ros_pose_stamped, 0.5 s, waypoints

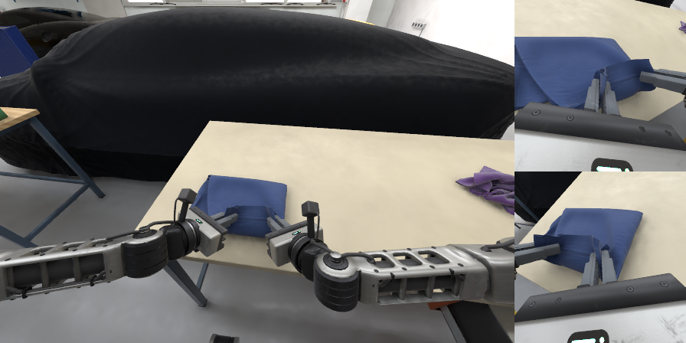R 378 -10 256, 75 44 -50, 47 -88 -7, 8. L 381 104 256, 71 -49 -50, -53 -84 7, 7. Base. Head 6 43. Camera 122 8 667, 73 7 -68, 10 -100 0
right_pose: {position: {x: 0.3777, y: -0.0098, z: 0.2563}, orientation: {x: -0.845, y: -0.192, z: -0.476, w: 0.150}}
right_gripper: {position: 0.0078}
left_pose: {position: {x: 0.3812, y: 0.1040, z: 0.2561}, orientation: {x: 0.837, y: -0.224, z: 0.470, w: 0.168}}
left_gripper: {position: 0.0067}
base: {forward: 0.0000, left: 0.0000, turn_left: 0.000}
head: {pan: 0.099, tilt: 0.750}

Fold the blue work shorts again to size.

right_pose: {position: {x: 0.3832, y: -0.0107, z: 0.2631}, orientation: {x: -0.845, y: -0.192, z: -0.476, w: 0.149}}
right_gripper: {position: 0.0063}
left_pose: {position: {x: 0.3863, y: 0.1039, z: 0.2632}, orientation: {x: 0.837, y: -0.224, z: 0.470, w: 0.166}}
left_gripper: {position: 0.0058}
base: {forward: 0.0004, left: 0.0000, turn_left: 0.000}
